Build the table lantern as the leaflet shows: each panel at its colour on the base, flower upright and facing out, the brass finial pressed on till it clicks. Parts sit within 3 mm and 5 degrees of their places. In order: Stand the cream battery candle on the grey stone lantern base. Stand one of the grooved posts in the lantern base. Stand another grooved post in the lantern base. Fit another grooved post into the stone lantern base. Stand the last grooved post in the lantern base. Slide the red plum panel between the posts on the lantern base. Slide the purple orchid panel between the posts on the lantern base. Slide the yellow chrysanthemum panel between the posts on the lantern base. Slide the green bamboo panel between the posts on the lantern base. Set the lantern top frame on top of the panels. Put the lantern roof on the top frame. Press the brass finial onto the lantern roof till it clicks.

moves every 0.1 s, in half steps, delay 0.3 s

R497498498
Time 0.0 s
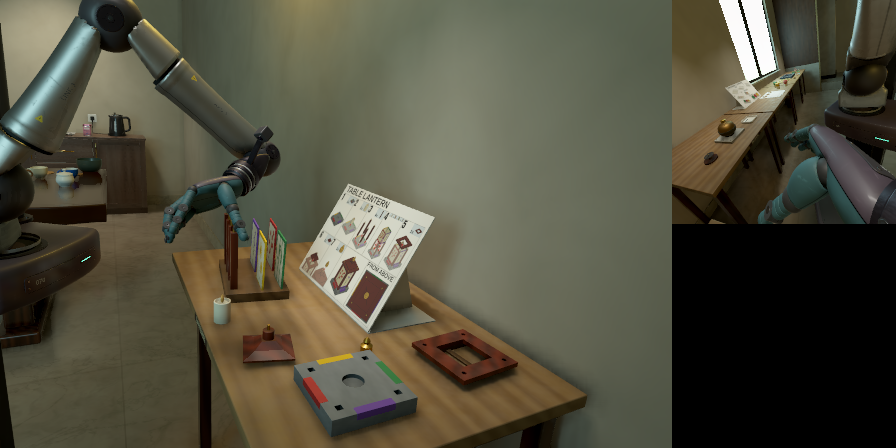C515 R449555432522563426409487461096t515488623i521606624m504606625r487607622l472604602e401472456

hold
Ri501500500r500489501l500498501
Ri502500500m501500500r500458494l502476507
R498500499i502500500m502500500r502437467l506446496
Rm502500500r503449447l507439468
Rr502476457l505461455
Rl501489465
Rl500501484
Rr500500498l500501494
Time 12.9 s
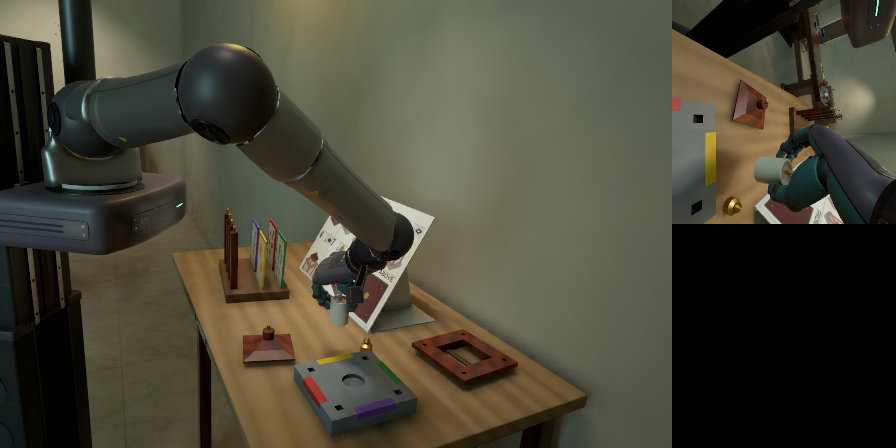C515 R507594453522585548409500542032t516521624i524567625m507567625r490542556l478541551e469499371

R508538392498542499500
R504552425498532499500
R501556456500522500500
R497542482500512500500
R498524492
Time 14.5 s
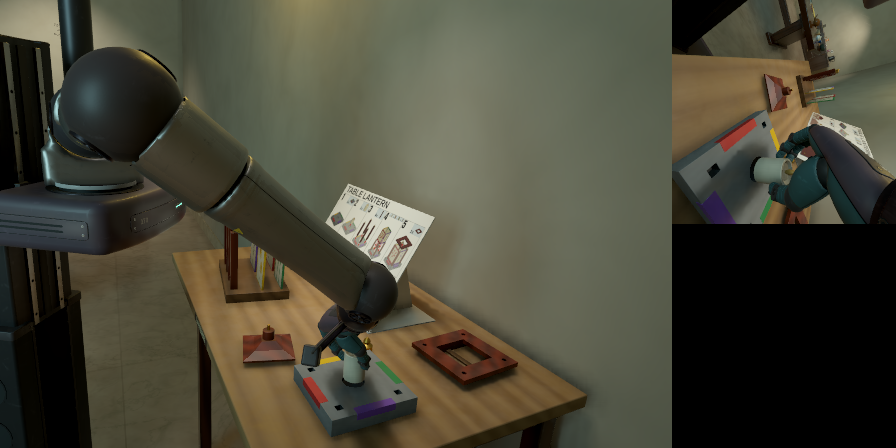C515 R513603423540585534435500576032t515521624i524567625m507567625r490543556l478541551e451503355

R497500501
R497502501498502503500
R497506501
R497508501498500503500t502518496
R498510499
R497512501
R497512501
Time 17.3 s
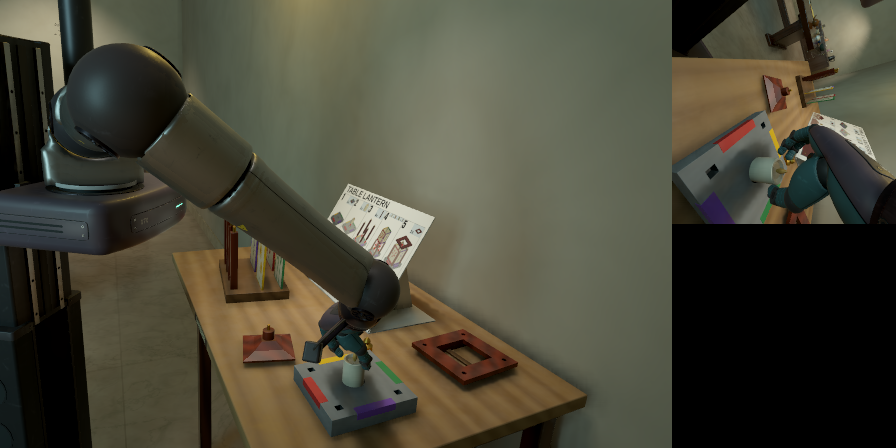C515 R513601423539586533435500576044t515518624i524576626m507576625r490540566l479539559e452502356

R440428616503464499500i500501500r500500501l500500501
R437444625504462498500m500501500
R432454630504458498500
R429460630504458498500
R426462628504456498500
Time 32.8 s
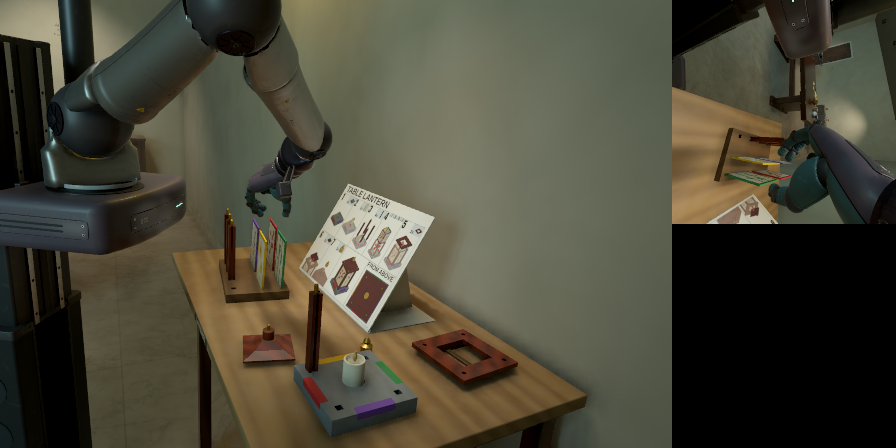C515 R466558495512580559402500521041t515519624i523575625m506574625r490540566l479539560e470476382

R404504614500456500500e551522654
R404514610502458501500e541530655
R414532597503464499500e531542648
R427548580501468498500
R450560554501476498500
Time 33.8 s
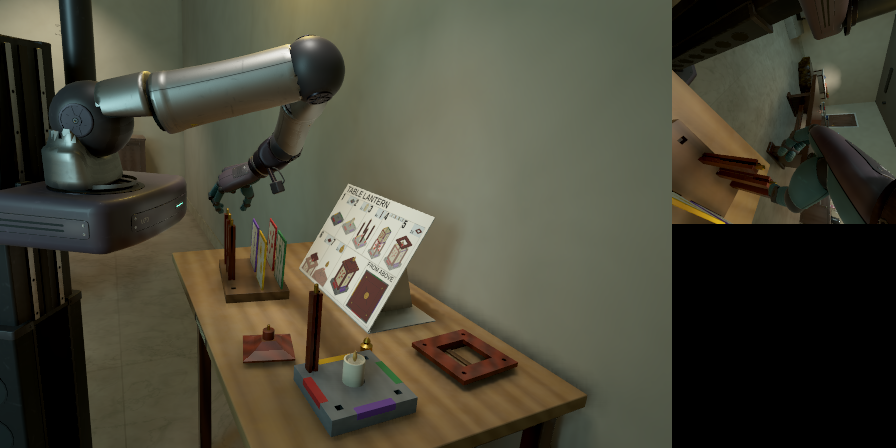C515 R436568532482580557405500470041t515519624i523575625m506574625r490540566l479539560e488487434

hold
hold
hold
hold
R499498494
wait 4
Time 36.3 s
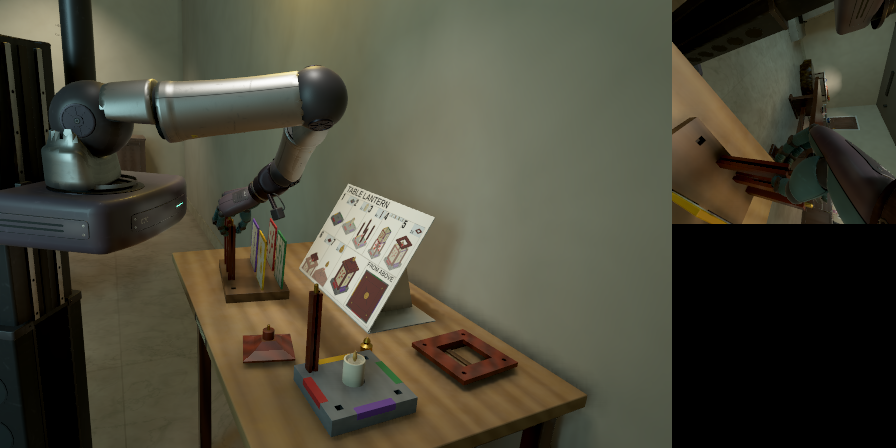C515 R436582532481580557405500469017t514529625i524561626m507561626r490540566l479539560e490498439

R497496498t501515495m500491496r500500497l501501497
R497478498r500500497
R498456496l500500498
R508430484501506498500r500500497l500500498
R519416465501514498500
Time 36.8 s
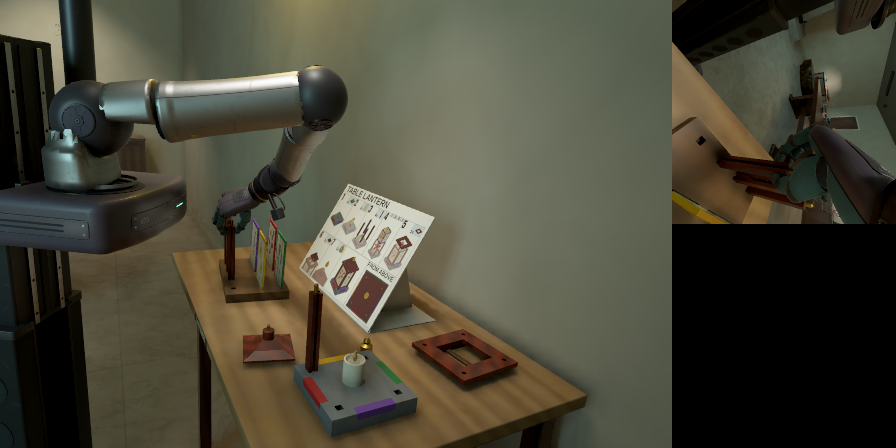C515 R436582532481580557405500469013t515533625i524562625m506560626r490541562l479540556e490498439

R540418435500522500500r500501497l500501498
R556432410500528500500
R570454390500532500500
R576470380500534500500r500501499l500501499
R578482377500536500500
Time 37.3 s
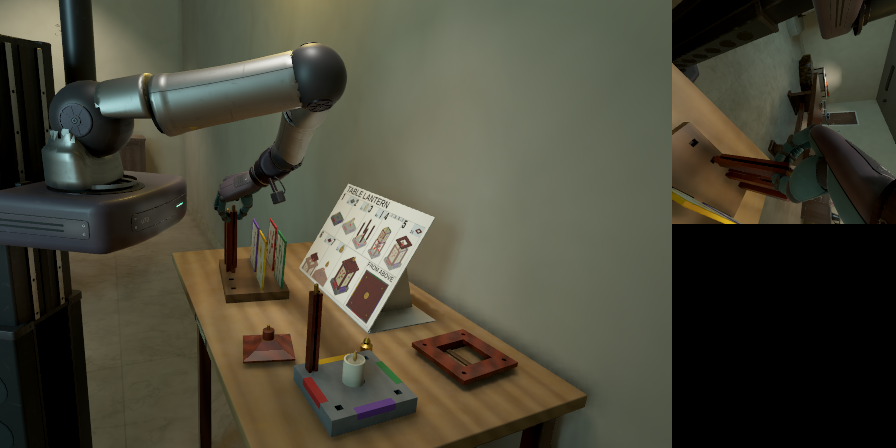C515 R438570528485580558403500474013t515533624i524562625m507560626r490541558l479540553e489489430

R579488375500538500500e438474349
R579492375500540500500r499501499l500500499e428476357
R581492376500540500500
R582492379500542500500
R583492380500542500500
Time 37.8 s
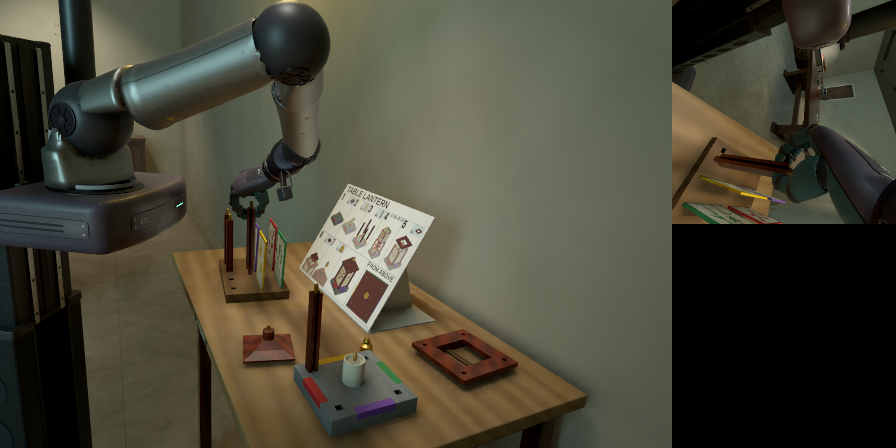C515 R453564508497580560400500494013t515533624i524562625m507560626r490542557l478542551e482481400

R585492381500544500500
R585492381500544500500
R587492382500544500500
R588492385498544499500
R591494387498544499500
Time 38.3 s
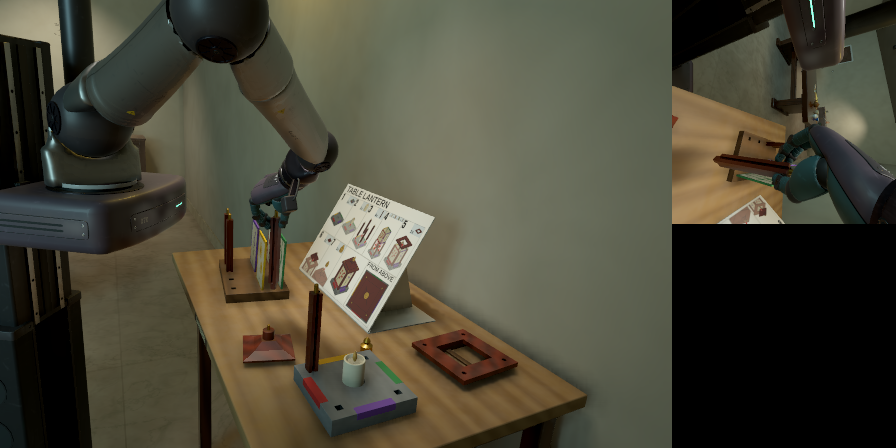C515 R472563482515580558403500525013t515533624i524562625m507560626r490543556l478542551e465478375

R593494388498544499500
R596492390500544500500
R597492393500544500500
R598492394500542500500e463500480
R598494394500540500500
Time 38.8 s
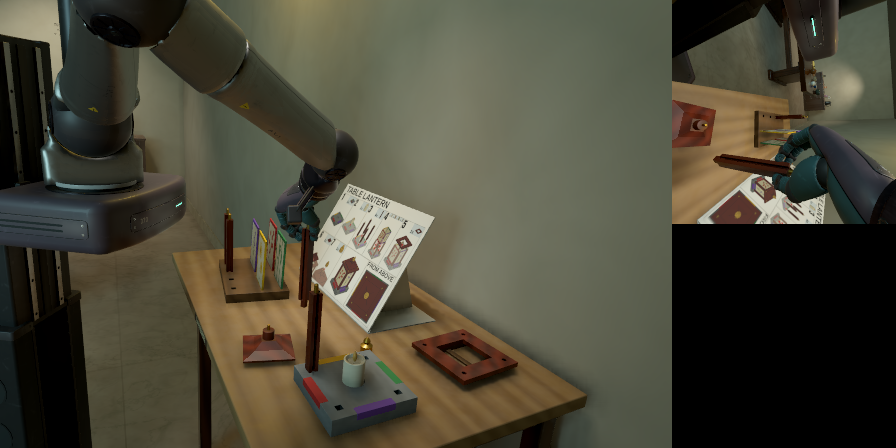C515 R490561459532580551415500553013t515533624i524562625m507560626r490543556l478542551e449478361

R600494395500540500500
R600496395498538499500
R601504398498536499500
R597516400498534499500
R583540415498530499500
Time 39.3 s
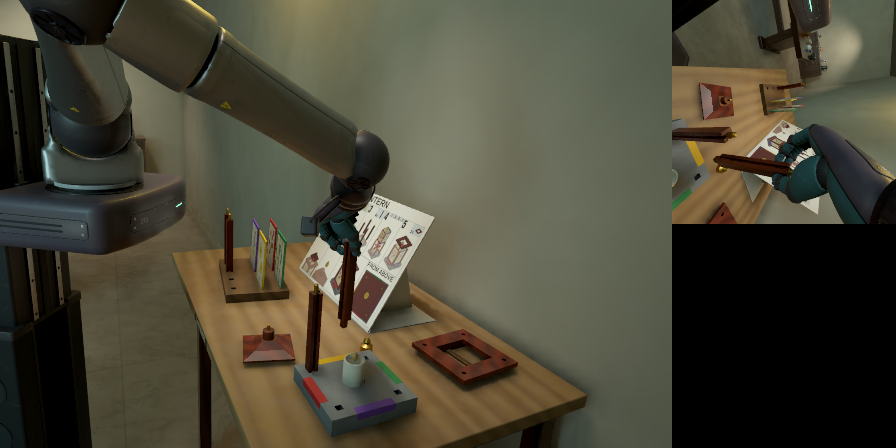C515 R511560438544580541433499574013t515533624i524562625m507560626r490543556l478542551e442478356

R565560432500526500500
R540570459t500514495m499490495
R518566478500510500500
R504546493
hold
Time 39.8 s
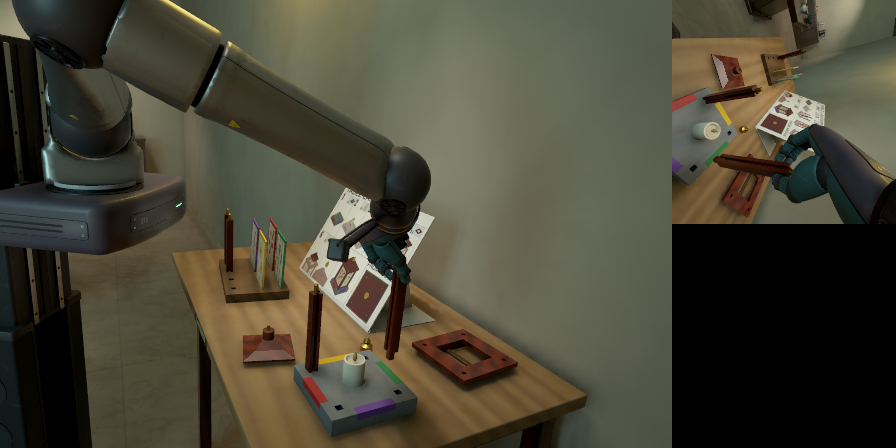C515 R529565419552580530451500587013t515533624i524562625m507560626r490543556l478542551e444484355

hold
hold
R499500502
hold
R499500502498500499500
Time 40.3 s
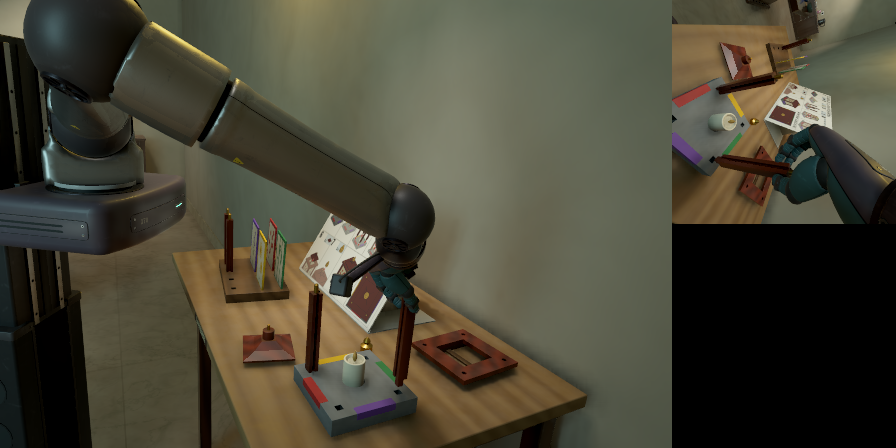C515 R532573416553580527455499589013t515532624i524561625m506560625r490543556l478542551e446490354

R497502501497494498500
R496506500497490498500
R496508500
R497510501497494501500
R497506501
hold
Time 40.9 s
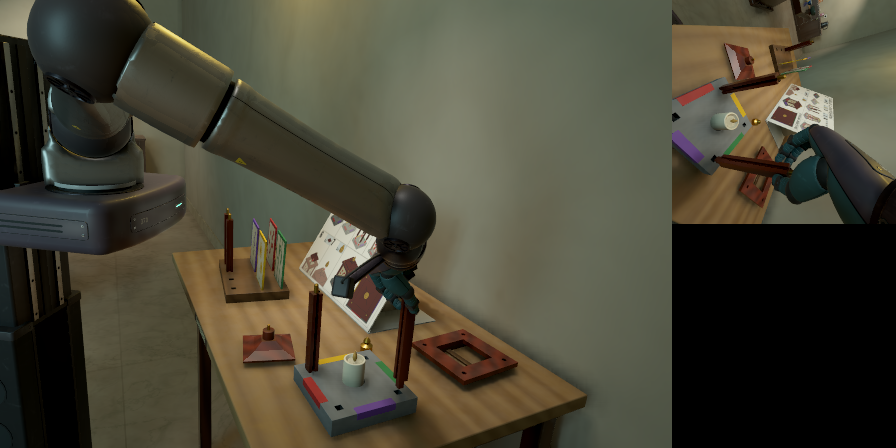C515 R532574416553580528452501588013t515532624i524561625m506560625r490543556l478542551e446490354

hold
hold
hold
hold
R498498503
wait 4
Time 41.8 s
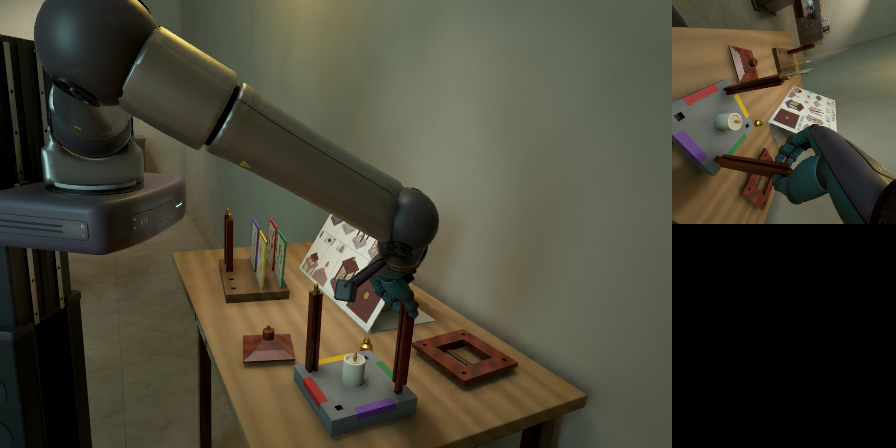C515 R532575416552581528451502587013t515532624i524561625m506560625r490543556l478542551e447491355

R499500502
R499500502503500499500
R499502502
R497504501
R497508501
R497510501
R497512501
R499512502
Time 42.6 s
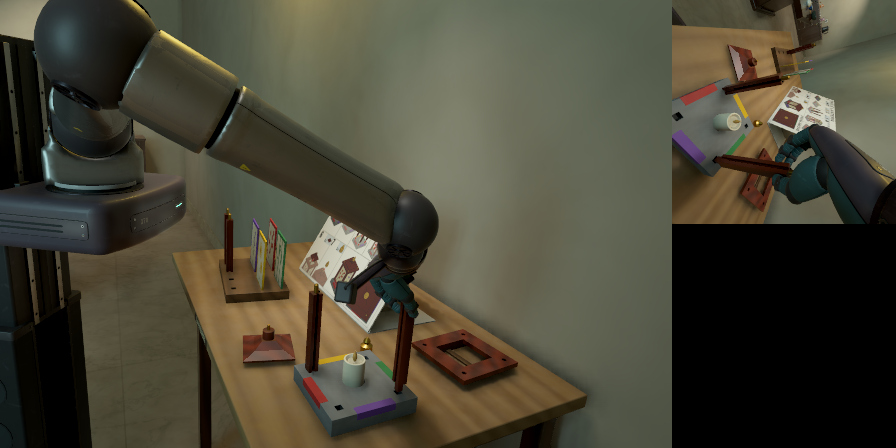C515 R532576417552580529451501587013t515532624i524561625m506560625r490543556l478542551e447492354

R499512502t499515496m500491496
R499512502
R497512501
R497512501
hold
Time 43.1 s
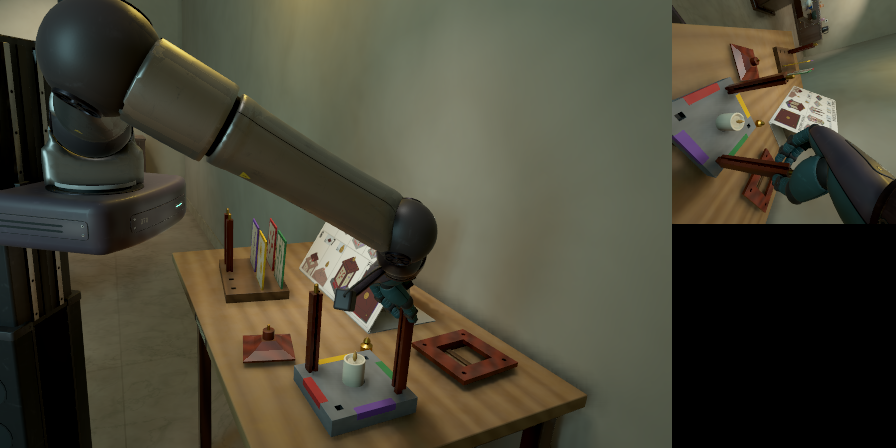C515 R532578416552580529451501587013t515532624i524561625m506560625r490543556l478542551e448493354

R497504501
hold
hold
Rt501515495
Rt501511497i499497499m499494497
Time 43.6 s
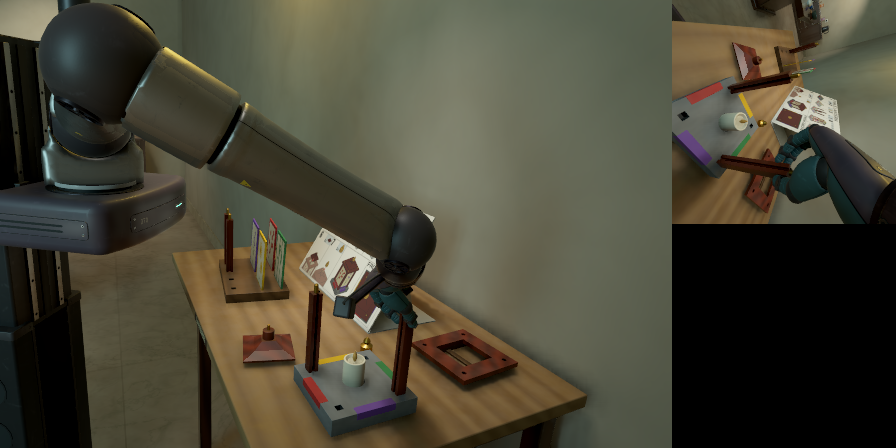C515 R532580416552580529451501587013t514532625i524560625m507560625r490543556l478542551e448495354

Rt500504499i500499500m500498499
R499498502t500499500i500501500m500501500
Rt500497500i500503500m500503500
Rt500495500i500505500m500505500
Rt501491500i500510501m500510500r500500503l501498504
Rt501494500i500506501m500508500r500499504l500499503
Rr500498507l501498506
Rm499501500
Rt501500500r500500503l500500503
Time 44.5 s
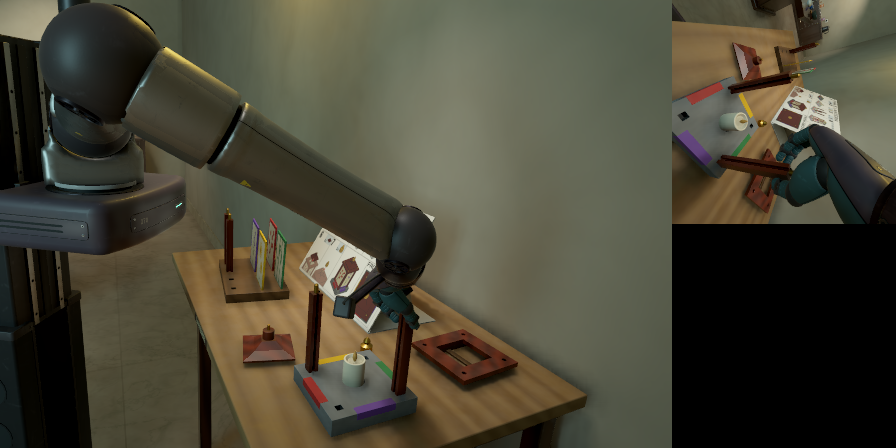C515 R532580416552580529451501587025t514526625i523566625m507566625r490543557l478541551e448495354

R497492501t501496500i500505500m500504500r500500502l500500502
R497466501m500504500r500500502
R497434505500498500500
R491404523500494500500l501500501
R482392545500488500500r500499501
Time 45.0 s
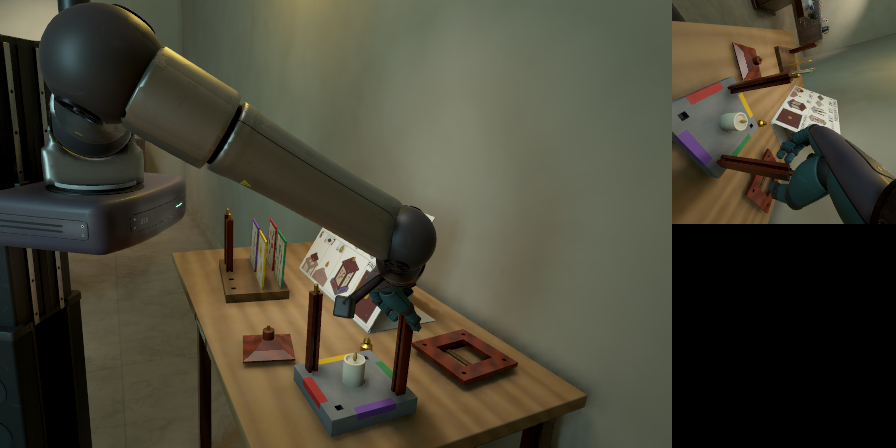C515 R532580416552580529451501587034t515522625i523571626m506571625r490541564l478540558e448495354

R466406578500482500500
R453432607500478500500
R445460628500474500500
R441478638500472500500
R440488639501470498500
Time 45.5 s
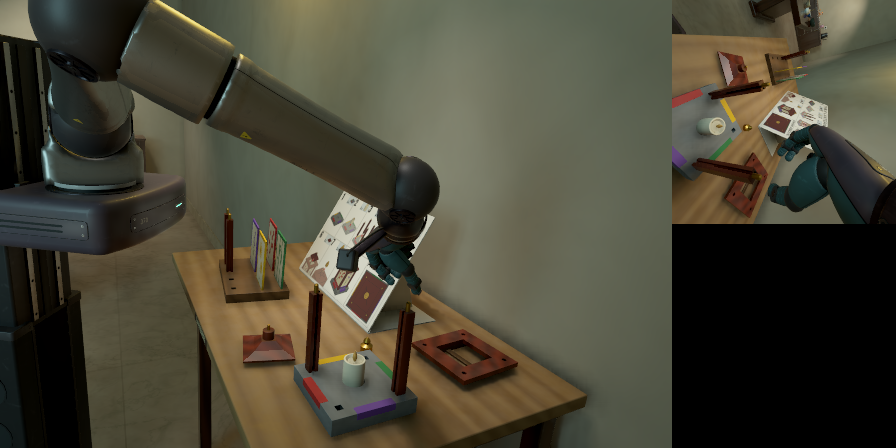C515 R530564422551580531447501585041t515519625i523575626m506575625r490540566l479539559e446484356

R438494638503468499500
R437496637503468499500
R434496638502468501500
R432498637500466500500
R430498636500466500500e566494564
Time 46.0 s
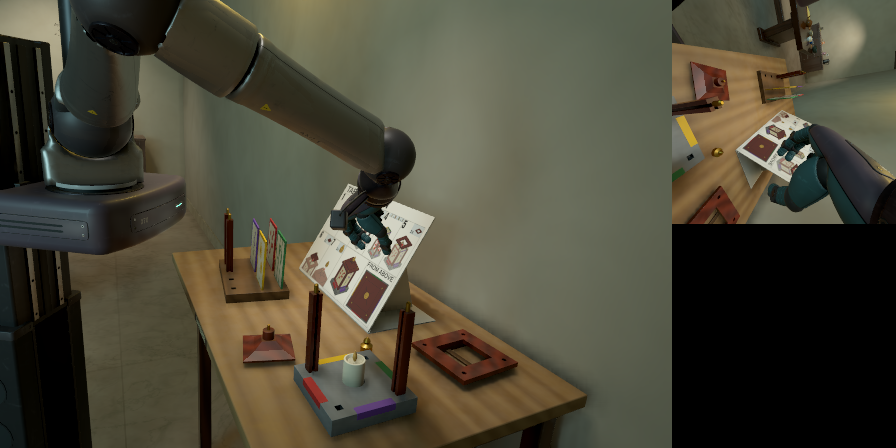C515 R519559448545580540432501573041t515519625i523575626m506575625r490540566l479539559e452479362

R427498634501464498500e566498569
R424496631503464499500e565500573
R420496629503464499500
R418496628503464499500
R415496626502464501500
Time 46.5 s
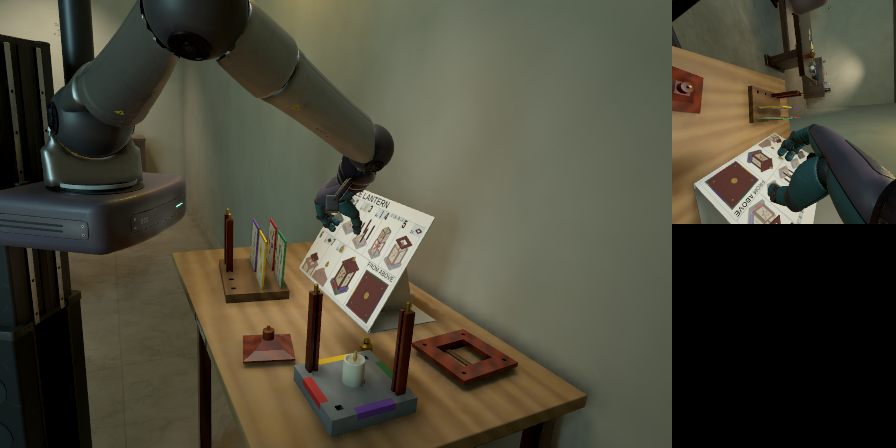C515 R505559475534580550417501556041t515519625i523575626m506575625r490540566l479539559e464478373

R412496624502462501500
R409496620502462501500
R406498618501462498500
R403498616501464498500
R397498613503466499500
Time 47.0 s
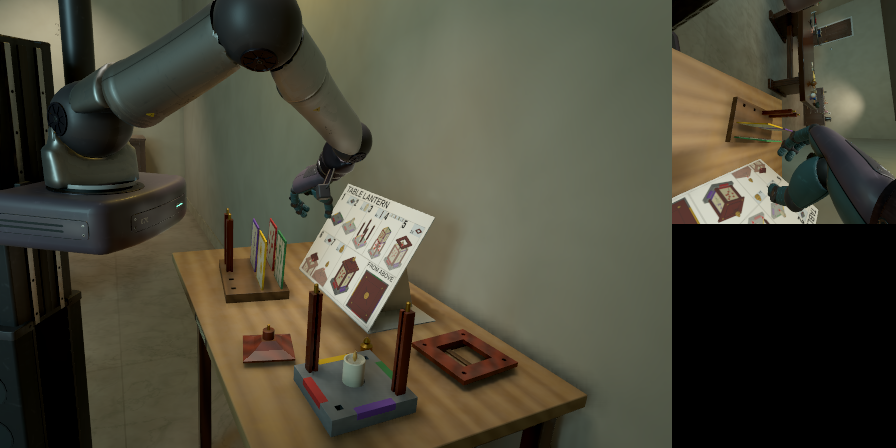C515 R489558500521579557406500534041t515519625i523575626m506575625r490540566l479539559e476479390

R393496608502466501500
R389496603502466501500
R387496599502466501500
R385496598503468499500
R384496597503468499500
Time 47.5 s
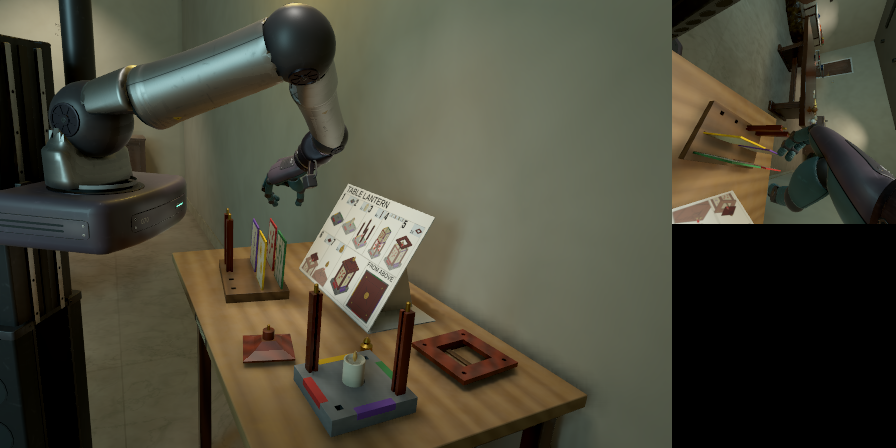C515 R470558524506579561400500510041t515519625i523575626m506575625r490540566l479539559e485482411

R384498597503470499500
R384504597500472500500
R386514597500474500500
R397532587500476500500
R411550572502478501500
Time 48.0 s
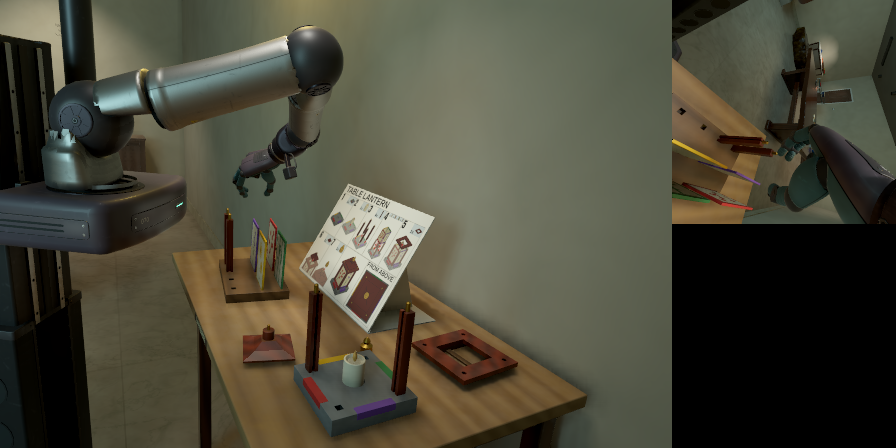C515 R447558543492578562401500488041t515519625i523575626m506575625r490540566l479539559e487484436

R438560547502484501500
R464562525503488499500
R483544508
hold
hold
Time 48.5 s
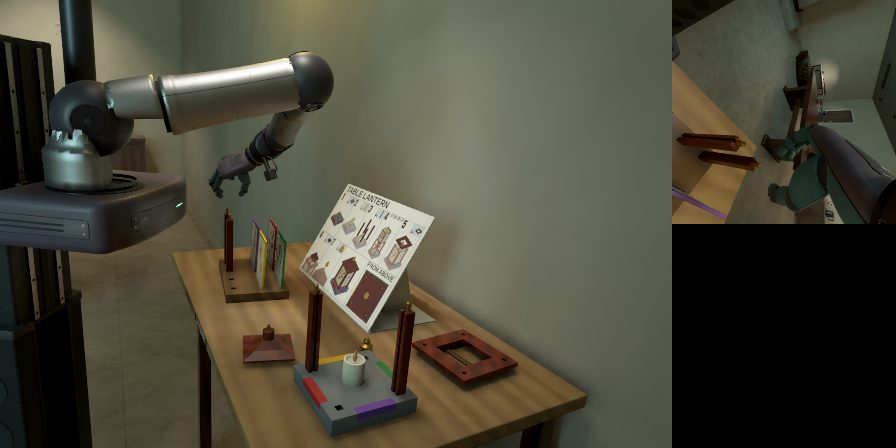C515 R428564560482578560404500472041t515519625i523575626m506575625r490540566l479539559e484492460

R498502499500500500500
R498500499
hold
R498502499t500506500i500494500m500495500
R498518499500498500500
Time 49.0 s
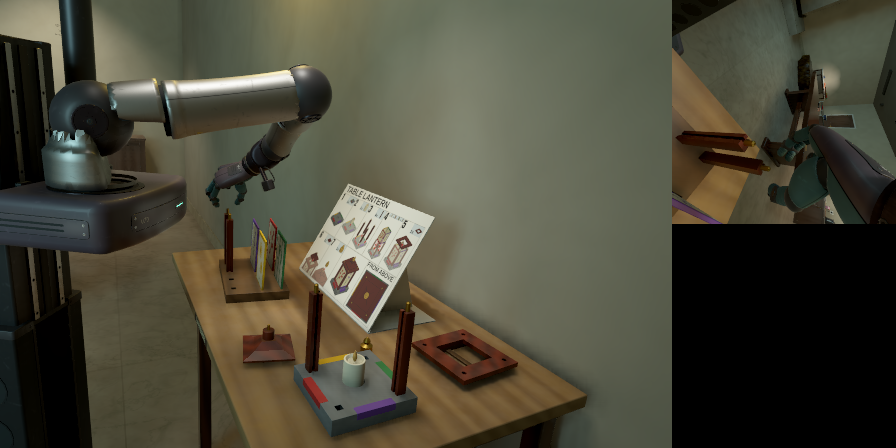C515 R426570561481578560405500469041t515519625i523575626m506575625r490540566l479539559e484496463

R500538500t500506500i500493500m500495500
R500554500t500505500i500493500m500495500
R500558500500498500500t500505500i500493500m500495500
R498548499t500505500i500493500m500495500
R498536499t500505500i500493500m500495500e496520514
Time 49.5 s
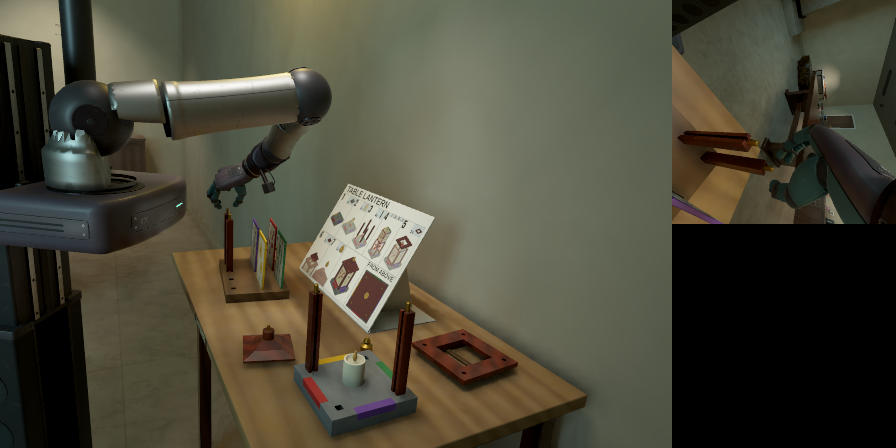C515 R426573561480578559405500468030t515524625i523569626m506570625r490540566l479539559e484498463

R498522499t500505500i500493500m500495500
Rt500501500i500498499m500495500
Rm500495500
Rm500495500
R497502498t501509498i499494499m500499499
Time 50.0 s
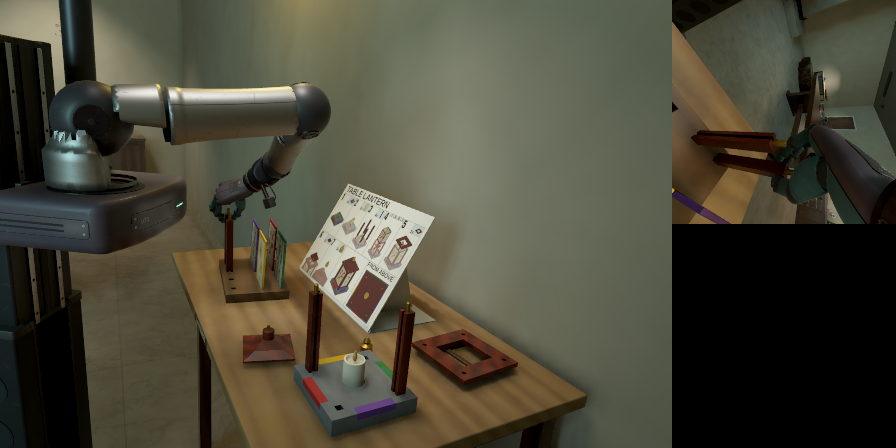C515 R426582562479578559405500468016t515530625i524560627m506562625r490540566l479539559e483503465

Rt501515496i499492498m500497498r500500497l500500498
Rt502520494i499490497m499495496
Rt502518495r500500497l501500497
Ri498490497r500500497
Rl501501498
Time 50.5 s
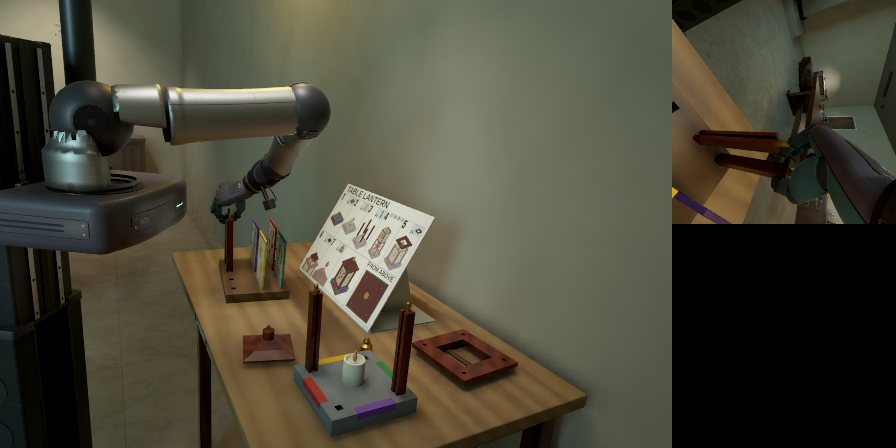C515 R426582562480578559405500468014t515530625i524559626m506560625r490540565l479539559e483504466

R499496497r500500497l500500498
R498478499
R498454499r500501497l500500498
R498420499500504500500
R497394498500508500500r500501498l500501498
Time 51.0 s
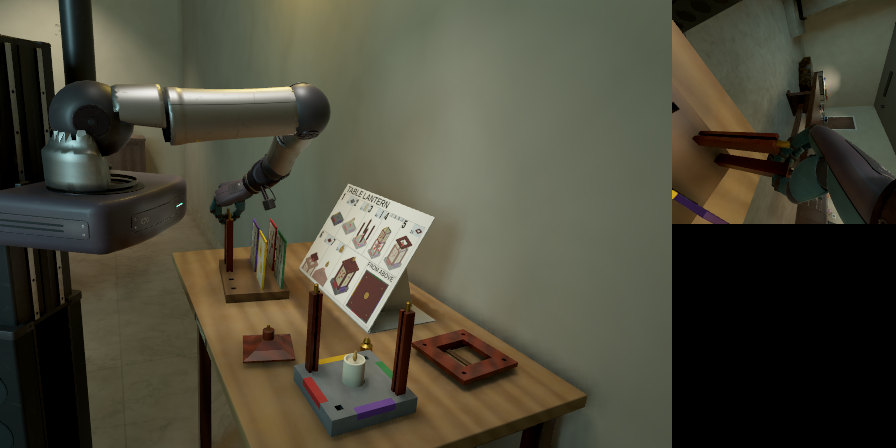C515 R426582561480578559405500468013t514531625i524558626m506560625r490540560l479540555e483504466

R497372498500514500500
R497360498501516498500r500501498l500501498
R497350498500518500500
R498348496500520500500
R504352486500520500500r500502499l500501500
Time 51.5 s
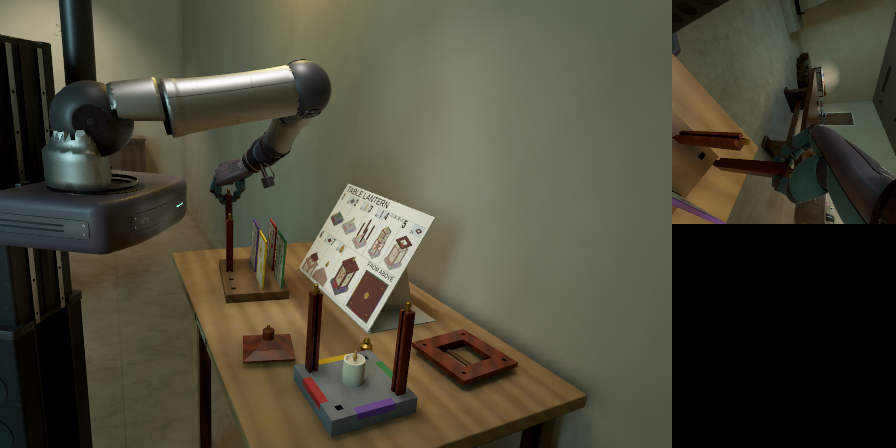C515 R426565562482578560404500472013t514531625i524558626m506560625r490541558l478540552e483494462

R517362473500522500500
R541388445500522500500
R564418419502522501500
R583450401502524501500
R592472390500524500500
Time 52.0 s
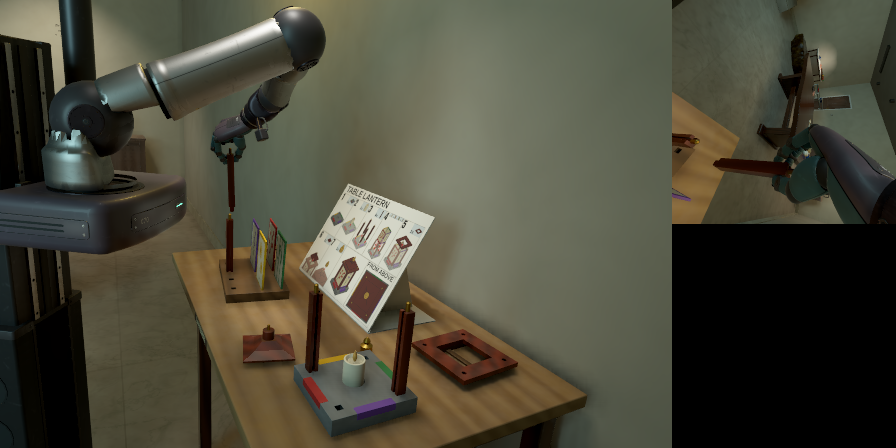C515 R428537560491578562401500485013t514531625i524558626m506560625r490543556l478542551e480474453

R594488386500524500500
R592494385500524500500
R590498381500526500500
R588500380500526500500e465488366
R587500378498528499500e456490369
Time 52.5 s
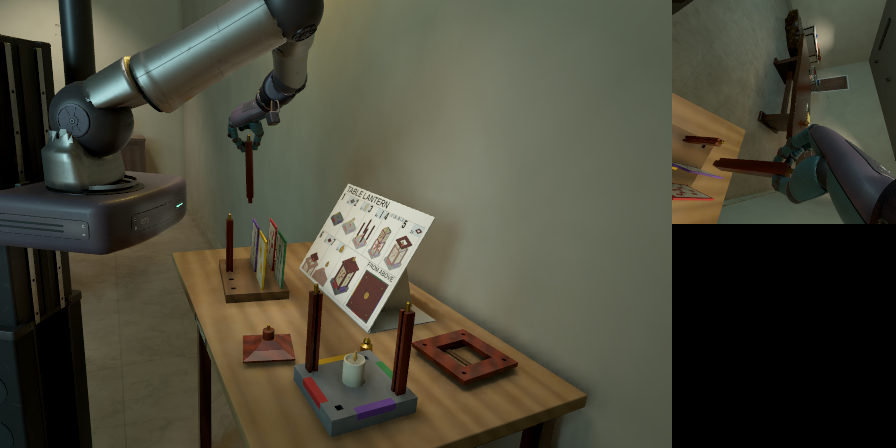C515 R445528540501578563400500502013t514531625i524558626m506560625r490543556l478542551e479466428

R583500377498528499500e450492375
R581498376500528500500e444498378
R579498372500526500500
R575498370500526500500
R574500369500528500500
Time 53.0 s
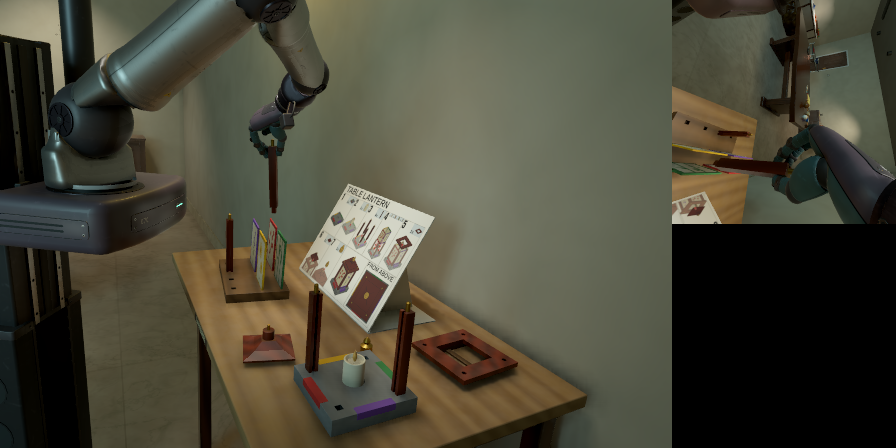C515 R464529517513578561402500520013t514531625i524558626m506560625r490543556l478542551e473464401

R568500368500528500500t504517495i498489496m500494498
R564500366498528499500
R561498364498528499500
R557498361498528499500
R553498361500528500500
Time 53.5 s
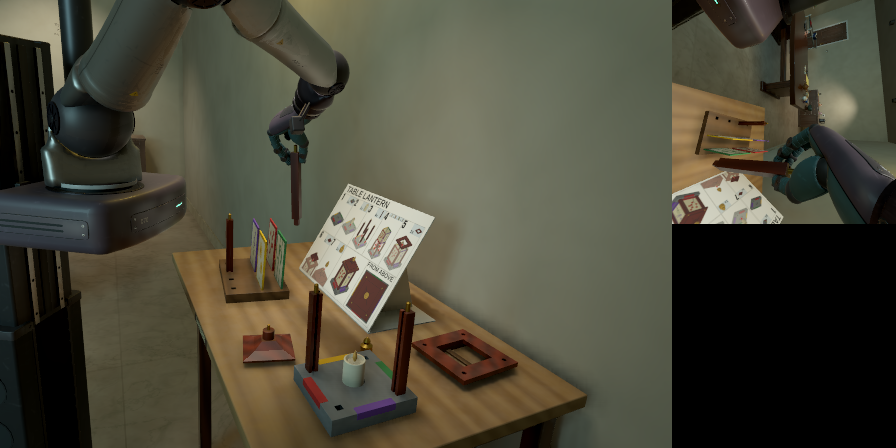C515 R479528492524578559407500538013t515531625i525558626m506560625r490543556l478542551e460465379

R549500359500528500500e407506441
R543500357500528500500
R540500355500528500500
R534500357499526502500
R533500356497526501500
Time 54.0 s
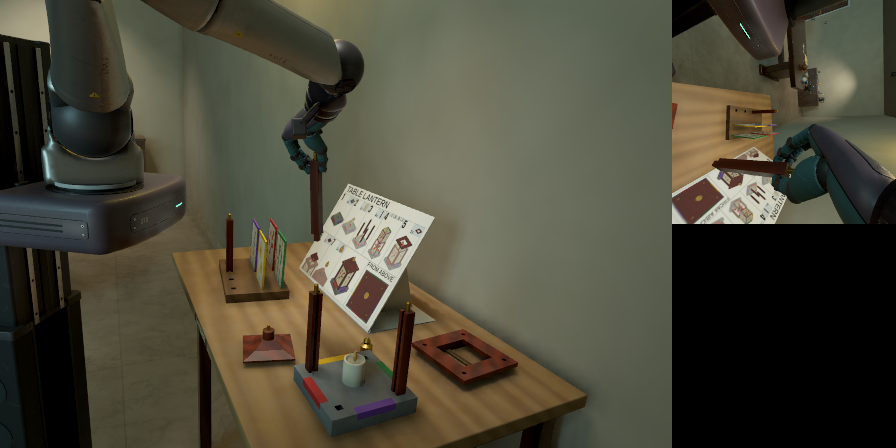C515 R491528465534578553416500554013t515531625i525558626m506560625r490543556l478542551e442467363

R533500356497526501500
R531500355498526499500
R531504355500526500500
R532510357500524500500
R530530364500524500500
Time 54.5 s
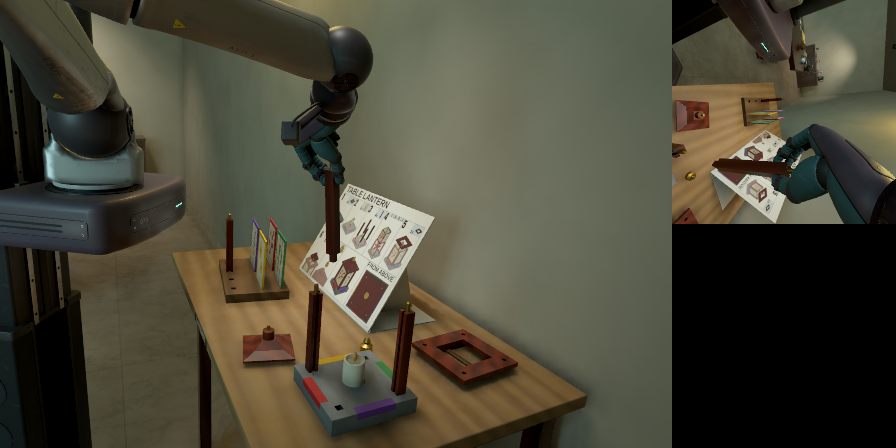C515 R499529436543578546427500569013t515531625i525558626m506560625r490543556l478542551e425469355

R527554376498524499500
R518588410498522499500
R509616447498522499500
R502638478499520502500
R499646494499520502500
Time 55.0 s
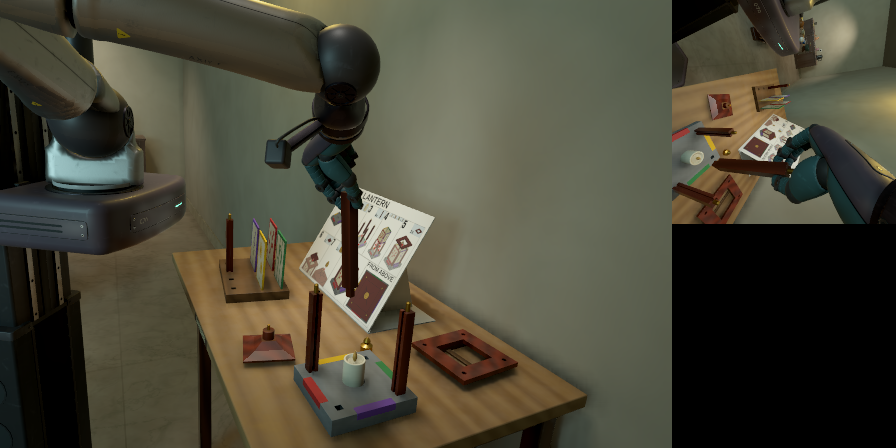C515 R506534409550578538440500580013t515531625i525558626m506560625r490543556l478542551e416475350

R496640502500518500500
R495626504498516499500
R495604504498512499500i497488496
R495582504498508499500
R496552502
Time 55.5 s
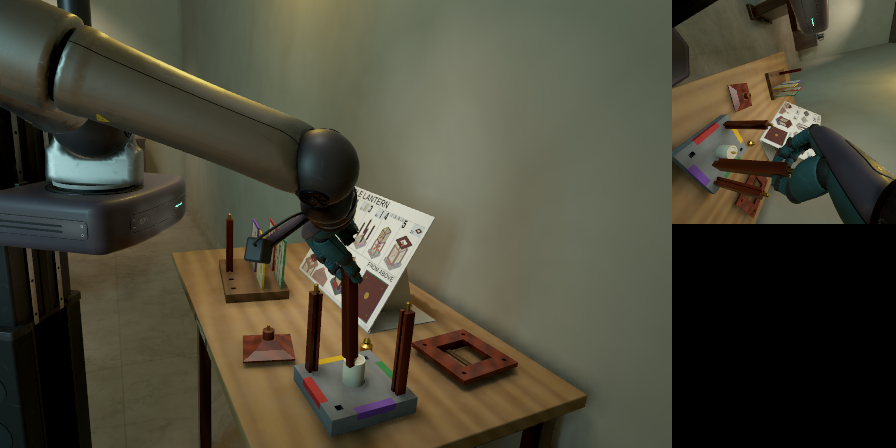C515 R507560404554578531451499587013t515531625i525558626m506560625r490543556l478542551e416486345

hold
R497508501500502500500
hold
hold
hold
